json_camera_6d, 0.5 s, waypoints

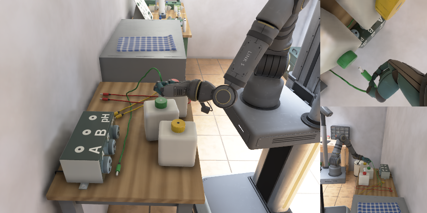R 2 -79 779, -45 -46 77, -89 23 -39, 0, tips 14 30 91, 16 44 92, 5 37 52. Base. Camera 591, 1 -82 -57
{"arm": {"position": [0.002, -0.079, 0.779], "rotation": [-0.004, 0.859, 0.511, -0.892, 0.228, -0.391], "gripper": 0.000, "thumb": [0.014, 0.030, 0.091], "index": [0.016, 0.044, 0.092], "middle": [0.005, 0.037, 0.052]}, "base": [0.000, 0.000, 0.000]}

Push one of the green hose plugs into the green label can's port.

{"arm": {"position": [0.000, -0.076, 0.785], "rotation": [-0.020, 0.844, 0.536, -0.894, 0.224, -0.387], "gripper": 0.001, "thumb": [0.015, 0.037, 0.088], "index": [0.017, 0.038, 0.089], "middle": [0.005, 0.037, 0.052]}, "base": [0.000, 0.000, 0.000]}
